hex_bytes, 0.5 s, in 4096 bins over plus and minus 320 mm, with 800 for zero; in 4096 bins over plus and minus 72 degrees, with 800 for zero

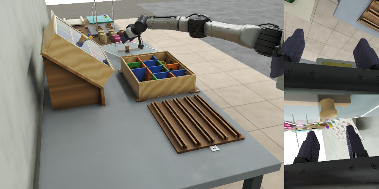R -103 447 1594, -56 64 53, -68 0 -73, 52. L 336 247 535, 0 100 0, -52 0 85, 94. Base. Camera 1330, -1 46 89, 100 2 0

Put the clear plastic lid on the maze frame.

8A580E8848028067FDDFB800800800800800800000800800800
